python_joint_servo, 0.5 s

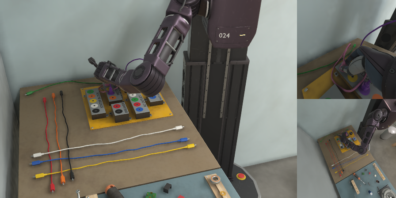R joints 56 22 132 108 -98 -46 120, -57 -458 38, -46 -41 -79, -66 75 -1, 0, tips 15 32 104, 14 49 105, 6 38 53, -8 36 47, -18 35 42. Torso joints 713. Base. Camera 1294 -310 829, -84 1 -55, 2 100 -1
arm.servo_j([0.979, 0.379, 2.311, 1.884, -1.705, -0.801, 2.096])
arm.gripper.move(0.000)
arm.move_thumb(0.015, 0.032, 0.104)
arm.move_index(0.014, 0.049, 0.105)
arm.move_middle(0.006, 0.038, 0.053)
arm.move_ring(-0.008, 0.036, 0.047)
arm.move_little(-0.018, 0.035, 0.042)
torso.move(0.713)
base.move(0.000, 0.000, 0.000)

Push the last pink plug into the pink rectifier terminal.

arm.servo_j([0.973, 0.365, 2.330, 1.895, -1.653, -0.754, 2.031])
arm.move_thumb(0.017, 0.064, 0.085)
arm.move_index(0.020, 0.018, 0.086)
arm.move_ring(-0.008, 0.036, 0.046)
arm.move_little(-0.018, 0.034, 0.043)
